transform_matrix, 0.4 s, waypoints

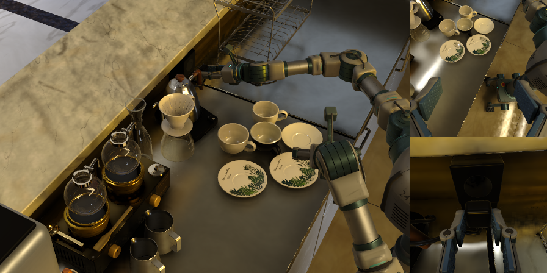R 643 -652 962, 82 -46 -35, -49 -87 -1, 35. L 391 109 1317, -5 -73 -68, -100 8 -1, 96. Base. Camera 671 1054 2286, -1 -72 -70, -100 0 2
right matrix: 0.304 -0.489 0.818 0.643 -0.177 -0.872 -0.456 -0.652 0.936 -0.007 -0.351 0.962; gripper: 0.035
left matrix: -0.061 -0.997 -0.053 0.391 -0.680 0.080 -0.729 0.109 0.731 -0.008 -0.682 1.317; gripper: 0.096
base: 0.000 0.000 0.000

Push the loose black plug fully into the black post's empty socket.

right matrix: 0.301 -0.491 0.818 0.645 -0.178 -0.871 -0.457 -0.653 0.937 -0.008 -0.350 0.963; gripper: 0.026
